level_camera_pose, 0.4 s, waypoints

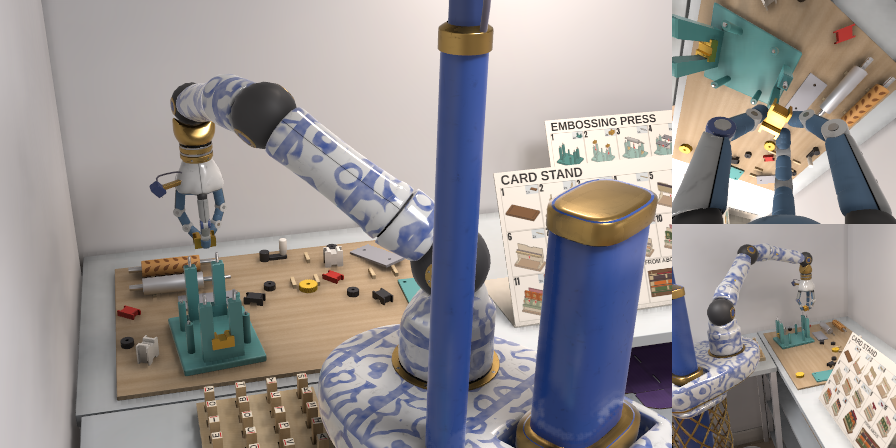R -256 738 1539, 1 100 0, -25 0 97, 21, tips 0 -29 151, 12 5 146, -11 6 146. Base. Camera 935, 0 43 91, 100 1 0
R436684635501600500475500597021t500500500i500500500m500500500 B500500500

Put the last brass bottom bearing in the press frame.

R434687634500600500469500595007t500507498i500497499m501495499
